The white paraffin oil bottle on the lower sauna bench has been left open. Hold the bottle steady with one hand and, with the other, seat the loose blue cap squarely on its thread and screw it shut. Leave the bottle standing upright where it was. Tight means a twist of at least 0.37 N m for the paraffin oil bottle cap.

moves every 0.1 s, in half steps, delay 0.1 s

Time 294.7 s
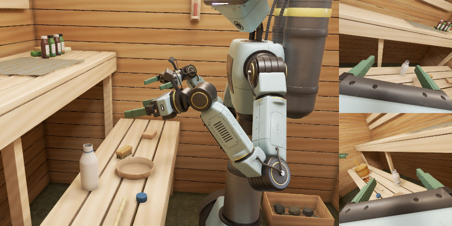C518 R482580603424518437436499577110e578623642 L476572480411530534536499593110e575611454

hold
R500504500 L500504500
R500514500e500514500 L500514500e500514500
R500528500e498530500 L500528500e498530500
R500540500e500540500 L500540500e500540500
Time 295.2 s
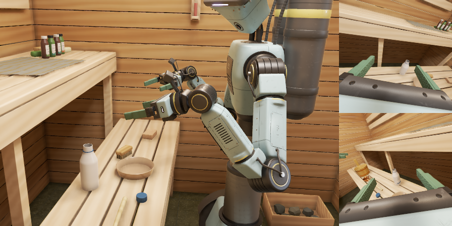C518 R482583603424518437436499577110e579624642 L476575480411530534536499593110e575612455

R500548500e506542499 L500548500e505544503
R500552500e509542498 L500552500e507546506
R500546500e504542499 L500548500e503544503
R500540500e500542500 L500542500e500540500
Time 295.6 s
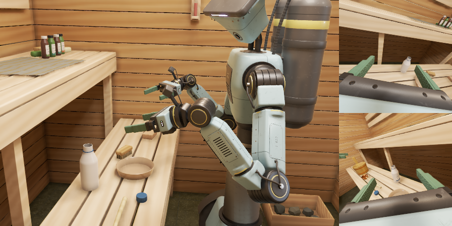C518 R482593603424518437436499577110e580633641 L476585480411530535536498593110e576621455

R500538500e498540502 L500538500e498540498
R500540500e498540500 L500538500e498540498
R500540500e498540500 L500538500e498540498
R500540500e500540500 L500540500e498540500
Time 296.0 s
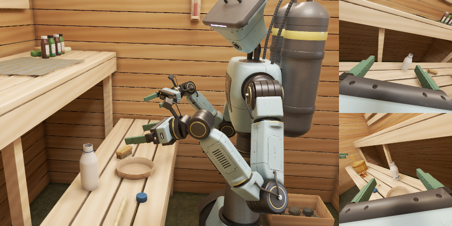C518 R482603603424518437436499577110e580644641 L476595480411530534536499593110e576632455

R500538500e500540502 L500540500e498540500
R500540500e500540500 L500540500e500540500
R500540500e498540500 L500538500e498540500
R500532500e491540502 L500532500e493536494
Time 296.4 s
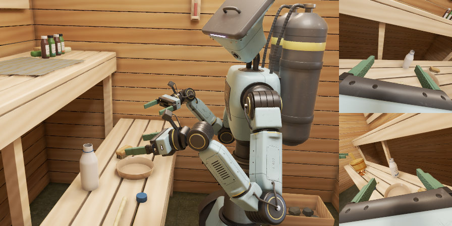C518 R482612603424518437436499577110e579653641 L476604481411530534536499593110e576641455

R500518500e489530504 L500518500e492526492
hold
hold
hold
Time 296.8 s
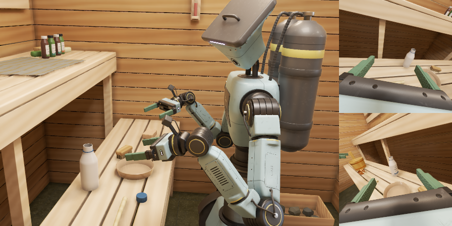C518 R482614603424518437436499577110e578657642 L476606480411530534536499593110e574645454

hold
hold
R494506490 L498508508499500494496
R484510480500500498500 L498516518501498488493
R476516470 L498524528501498480500
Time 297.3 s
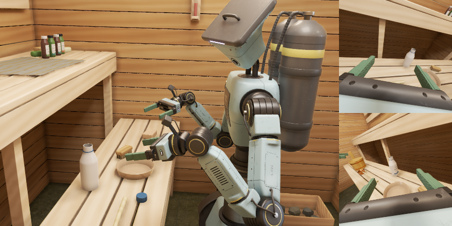C518 R481615602424518437436500577110e577657640 L475607482412533534535498594103e573644454

R470520462502500498500 L498530534500496473496
R463524455503500497500 L499536541499494469500
R460528450503500497500 L498542545499494467497
R460528450503502497500 L498544545499494467500
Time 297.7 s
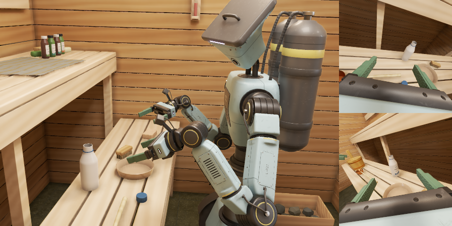C518 R473619593425521438436500577110e571657634 L475614490419550531531491595096e565641452

R460528450503502497500 L498544545500492465496
R459528448503500497500 L500544545500492465500
R458528449503500497500 L500544543497492467496e444486514
R460530450503500497500 L501546541497490467500e447474500
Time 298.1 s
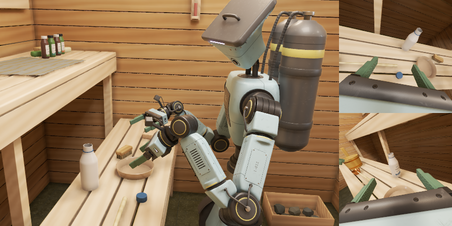C518 R464625582425524439437499577110e565657626 L475624500433569526522485596088e552638454

R460530450503500497500 L501546541497490467497e448466492
R460530452503502497500 L501548539497490467500e450466495
R458530451503502497500 L502550537495490466496e451468501
R460532452503500497500 L503552533495490466500e454472506
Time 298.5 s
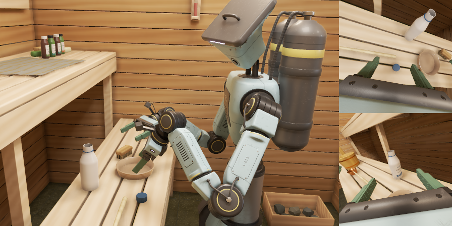C518 R455632571425527440437499578110e559655618 L475634508451585519510484598081e541631454

R460534452501500496500 L503552531495488468497e457474511
R460534452501500496500 L504552530495488468500e458476513
R459534454503502497500 L504554526493488468496e460476513
R459536456503502497500 L505556522493488468500e464478514
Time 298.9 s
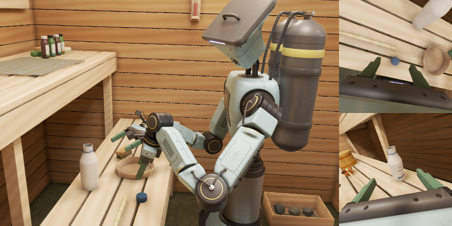C518 R447638562426530440437500578110e554653613 L476644514469594512499487599078e534627456

R461536456503500497500 L504556517493488470496e468480515
R463536463503500497500 L506552512492488473500e472482514
R468532468 L505544505493490476497e477486513
R477524476502500498500 L503534503496492483500e484490509
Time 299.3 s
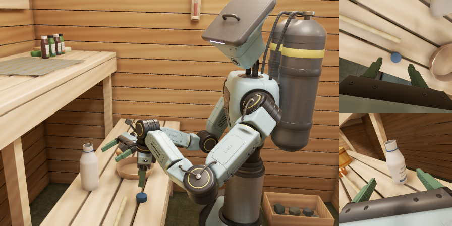C518 R438646553426533441438500578110e548649607 L477656518490599503488496599070e527623459

R485518484e484490498 L504524501496494489500e490492506
Re491494504 L502512500497498493500
R498502500
hold
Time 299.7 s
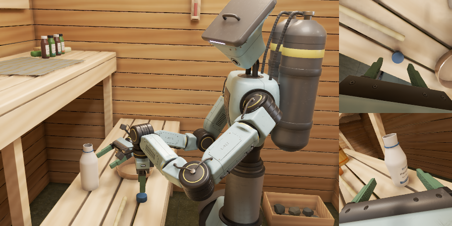C518 R434650549426534441438499578110e545647606 L478662518500600500483500599067e524621461

hold
R487502495500502498496 L500508502500500500496
R470504487 L497520505
R457512474498500500496e452470501 L497534505
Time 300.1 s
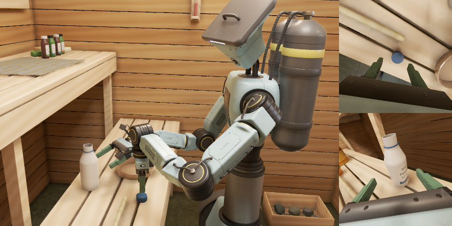C518 R433650549426534442438500578106e544647605 L478662518500600500483500599066e524621461

R450518466e442460501 L495540505502500502496
R449522464500500500496 L497542503
R454520461 L500540502500500500496
R466518468500500500496 L500532502
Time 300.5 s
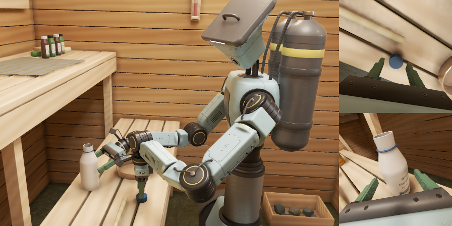C518 R421654541426534442438500579098e530635602 L477671519500600500483500599055e526624463

R478512481 L500520500500500500496
R490506491500500500496 L500510500
hold
R500500500500500500496
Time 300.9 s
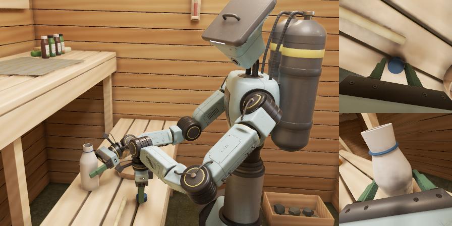C518 R417656538426534442438501579090e526631601 L477675519500600500483500599051e526625463

L500498500500500500496
R500500500500500500496
L500500500500500500496
R500500500502500500496
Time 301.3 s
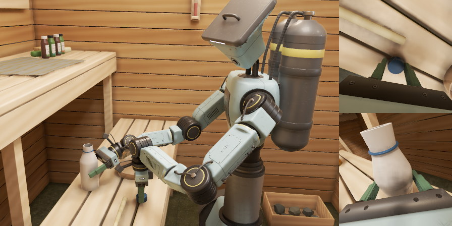C518 R417656538426534442438501579082e526631600 L477675519500600500483500599043e526625463

L500500500500500500496
R500500500500500500496
L500500500500500500496
R500502500500500500496
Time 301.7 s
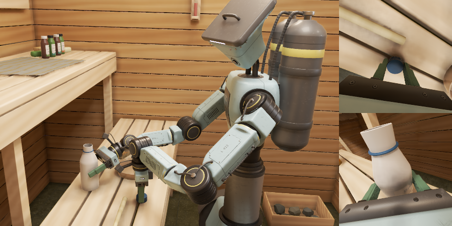C518 R417656538426534442438500579074e526631600 L477675519500600500483500599041e526625463

R500500500
R500500500500500500496
hold
hold
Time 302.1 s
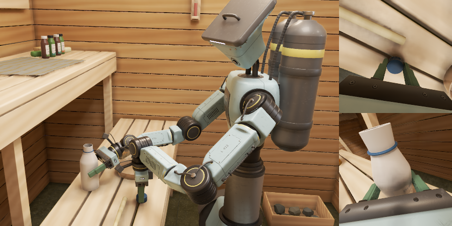C518 R417656538426534442438500579072e526631600 L477675519500600500483500599041e526625463

hold
hold
R500486500500498500500 L500482500500494500500
R502470498500494500500 L500460500500486500500
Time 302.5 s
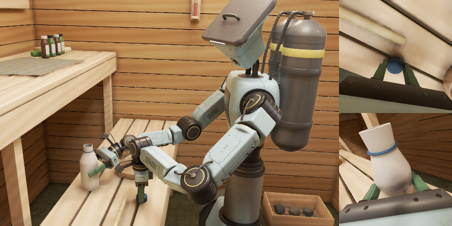C518 R417656538426534442438500578072e526631601 L477675519500600500483500599041e526625463

R504450499500490500500 L498436502500478500500
R512438501500488500500 L497420503500472500500e475462492
R528434504500486500500e503516531 L495406505500466500500e462434485
R549444511500484500500e513528540 L492396506500462500500e458418486
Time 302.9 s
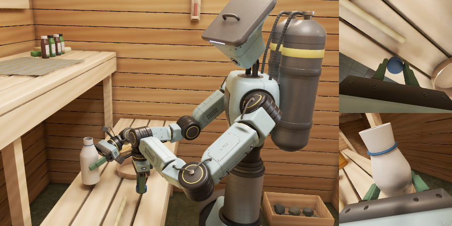C518 R419645538431535436432500574072e526632605 L476660520499600500465500594041e521617461

R566464515500484500500 L490394510500462498500e459412493
R577484515498484502500 L487394513500462498500e461408499
R573496514498486502500 L482396516500462498500e464406506
R563500512498488502500 L479398522500462500500e466404515
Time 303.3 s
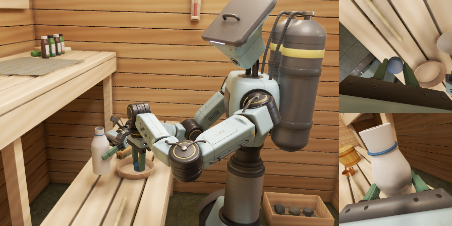C518 R432639540438535430425500566072e531639612 L474640522500600500443500582041e514602460

R547502509498490502500 L471400526500462500500e470400522
R533502508498492500500 L466402533500462498500e472398535
R518500504 L456410539502462498500e475400548
L451420546502462500500e478406561
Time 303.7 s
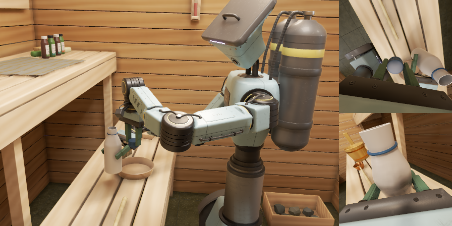C518 R443639543443534425420501560072e537644617 L468618527500600500422500562041e507580466

L439432552500462502500e478426579
L433448559500462502500
L435478559500466500500
L441504550500470500500
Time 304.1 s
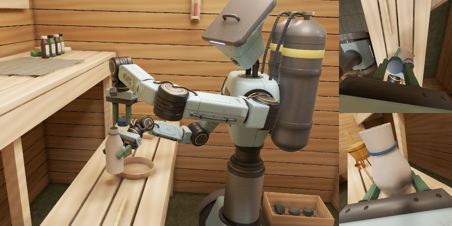C518 R443639543444534425420501560072e538645618 L454602540500600500406500534041e502564488

L459522534500478502500
L478530517500484502500
L490522506
hold
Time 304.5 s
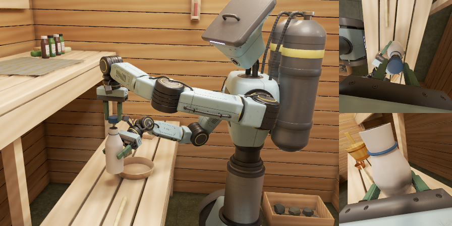C518 R443639543444534425420501560072e538645618 L446606546500600500402500519041e500565496

hold
hold
L500502500502500500500
L502504498506500499500
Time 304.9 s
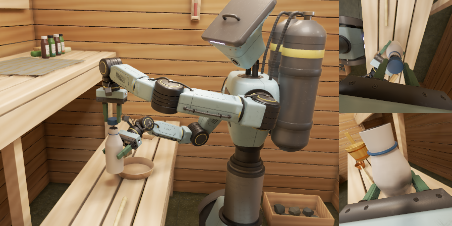C518 R443639543444534425420501560072e538645618 L446607547500600500402500519041e500566496

L503506495511500496500
L502506492515500497500
L501506494515500497500
L501506496515500497500
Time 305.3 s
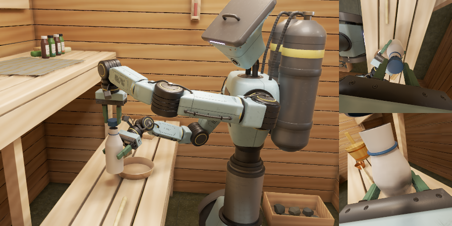C518 R443640543444534425420501560072e538645618 L446608546501600507402500519041e500567492

L500506498517500496500
L500508498519500496500
L500510498
L500508500
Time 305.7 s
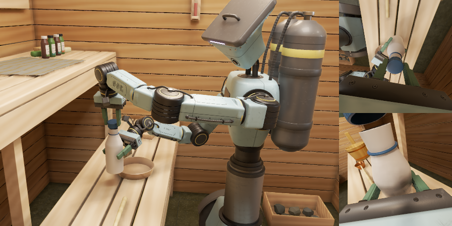C518 R443639543444534425420501560072e538645618 L447610545504598521402500519041e501571486

L501506504500500500500
L501506504
L499504504
L501504504498500502500
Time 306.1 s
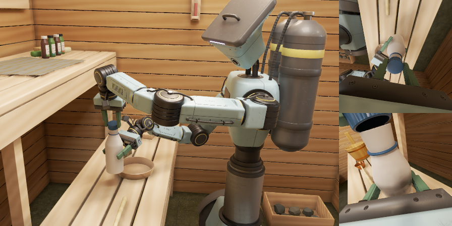C518 R443639543444534425420501560072e538645618 L447611546504598521402500519041e501572486

L502506502491500502500
L502506502485500503500
L500506502479500503500
L500506500477500503500
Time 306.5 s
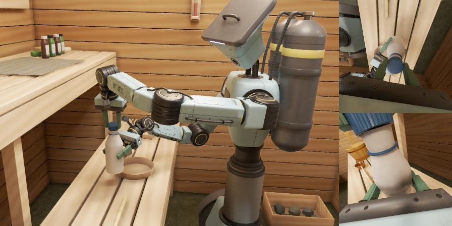C518 R443639543444534425420501560072e538645618 L447612546502599513402500519041e500570490

L500506498481500504500
L500508498487500503500
L500510500
L500510500
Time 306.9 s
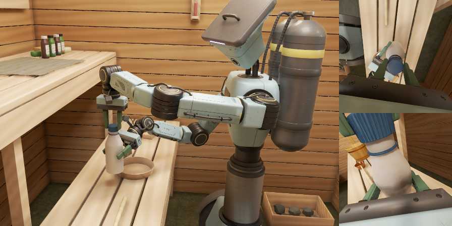C518 R443639543444534425420501560072e538645618 L447614546500600501402500519041e500569494

hold
L500502500
hold
hold
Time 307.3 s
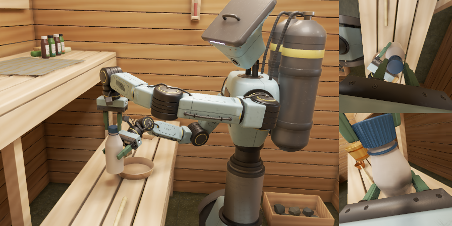C518 R443640543444535425420501560072e538645618 L447615546500600500402500519041e500570494

L500502500500512500500
L500502500500534500500
L502502500500558502500
L502502500500580502500
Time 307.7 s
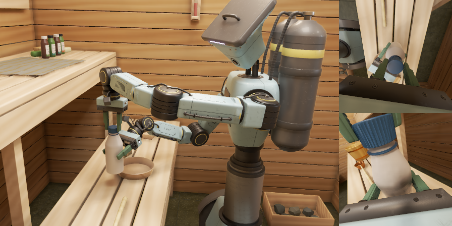C518 R443640543444535425420501560072e538645618 L447615546500600500406500535041e500570494

L502502500500590500500
L500502500500594500500
L500502500500594502500
L502502500500596502500
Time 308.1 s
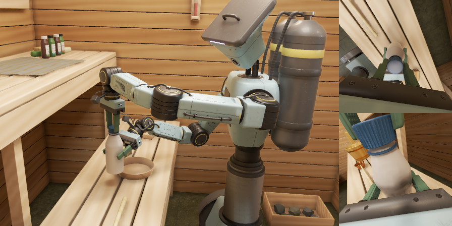C518 R444640543444534425420500560072e538645618 L447615546500600500448500586041e500570494

L500504498500596502500
R500498502498500498500 L500504500500596500500
L500502498500594500500
L500502498502594502500
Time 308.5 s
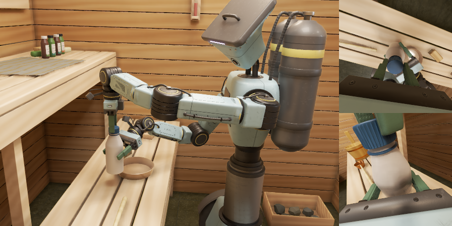C518 R444640542444534425420499560072e538645618 L447615546500600500508500600041e500571494

L498502498502594500500
L498502498500596500500
L498502498500596502500
L498502498502594502500
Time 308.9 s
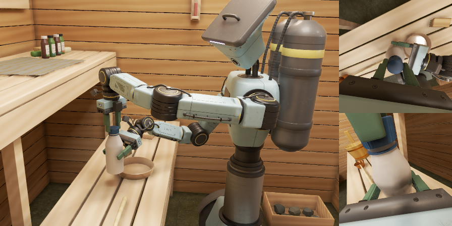C518 R444640542444535425420500560072e538645618 L447615547501600501571499570041e500571495

L498504498502594502500
L498504498500594502500
L498502498500594502500
L498502498502594502500
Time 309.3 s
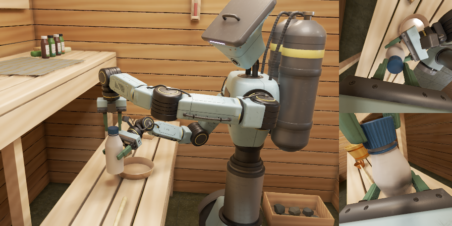C518 R443640542444535425420500560072e538645618 L447616547502600501600498507041e500571495

L498502498502594502500
L498502498500596502500
L498502498500596502500
L498502498502594502500
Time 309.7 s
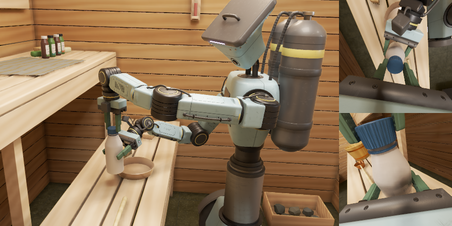C518 R443640543444535425420501560072e538645618 L447616547502600500574498433041e500571496

L497502497502594502500
L498502498500590502500
L498502498500580502500
L498502498500566502500
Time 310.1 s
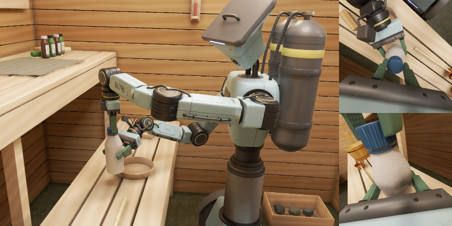C518 R443640543444535425420502560072e538645618 L447616547502600500523499403041e500571496

L498502500500552502500
L500502500500538502500
L500502500500530502500
L500502500500522502500
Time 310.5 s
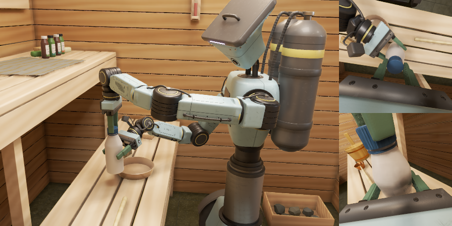C518 R443640543443534425421502561072e538645617 L447616546502600500483500401041e500571495

hold
hold
hold
L500502500500506500514
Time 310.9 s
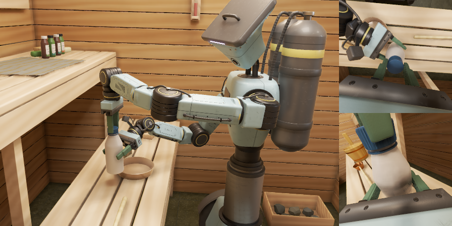C518 R443640543442534426422501562072e538645617 L447616546501600500476500403041e500571495

hold
hold
hold
L502478498500500500516
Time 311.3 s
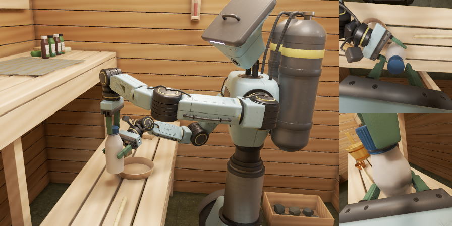C518 R443639543444534425420501560072e538645618 L447616547501600500474500403055e500572495

L505442497
R488498497500504500500 L513420495
R467498492500508500500 L527422492
R439498488502512500500 L525444489
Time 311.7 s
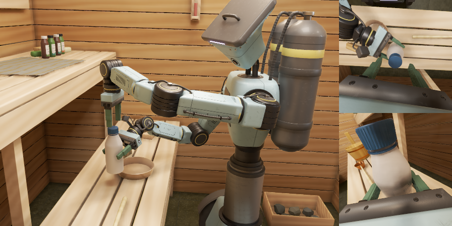C518 R442639542443534425421501561072e537644617 L448606546501600500474500403071e500566495

R412498482502518498500 L513474495
R406512481500520498500
R418538483500522500500
R443556491500520502500 L500500500
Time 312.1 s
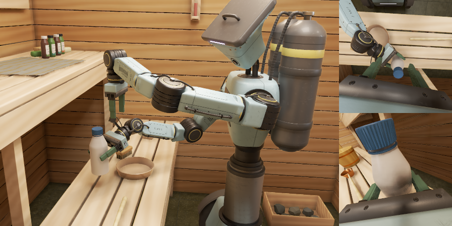C518 R423641539434535434429501571072e526633606 L452599545501600500474500403071e501563492

R470560495500516502500
R488552499500512500500
R498540502500508500500
R500526502
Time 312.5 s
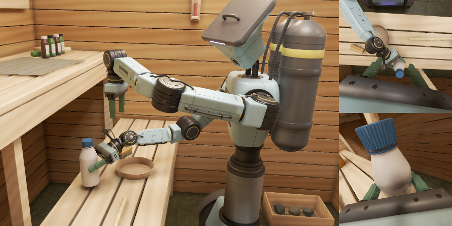C518 R417653538427534441437500578072e526631602 L452599545501600500474500403071e501563492

R500516500500502500500
hold
R500502500
hold
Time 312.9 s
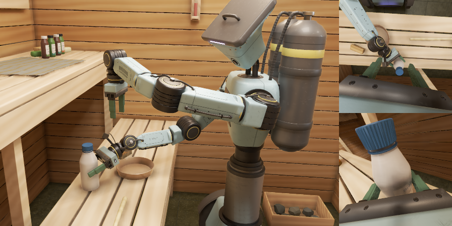C518 R417656538426534442438500579072e526631601 L452599545501600500474500403071e501563493

hold
R500504500500500500514
hold
hold
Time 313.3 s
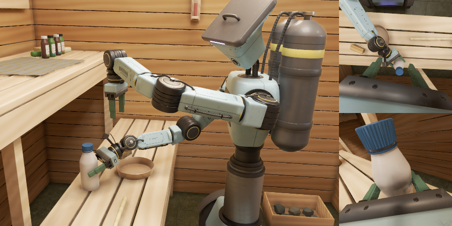C518 R417656538426533442438500579078e526631601 L452599545501600500474500403071e501563493

hold
R507496506500500500519
R519490515
R533484528
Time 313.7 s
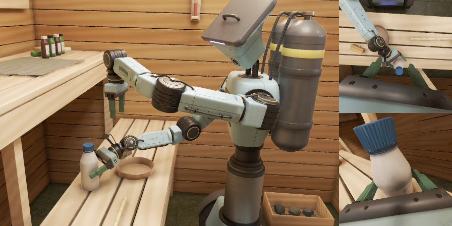C518 R418655539426534442438500579105e528634603 L452599545501600500474500403071e501563493

R546478539
R555474547
R555474547
R549476538
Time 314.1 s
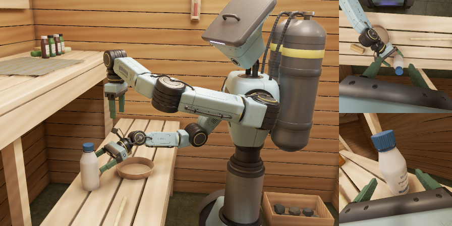C518 R427651546426534442439500579105e536643608 L452599545501600500474500403071e501563493

R535482526
R521490517
R508496508
hold
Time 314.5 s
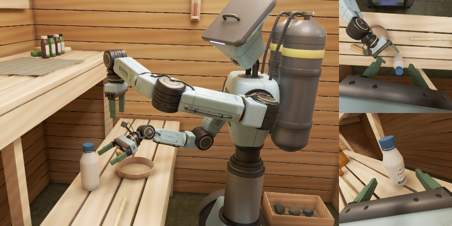C518 R435648552426534442439500579105e544648613 L452599545501600500474500403071e501563493

hold
hold
hold
hold
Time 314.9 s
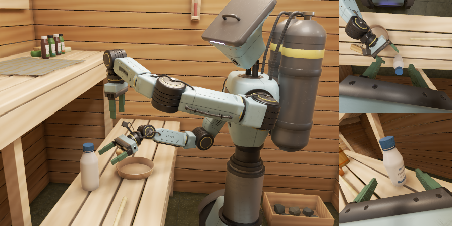C518 R435648552426534442439500579105e544648613 L452599545501600500474500403071e501563493

hold
hold
hold
hold
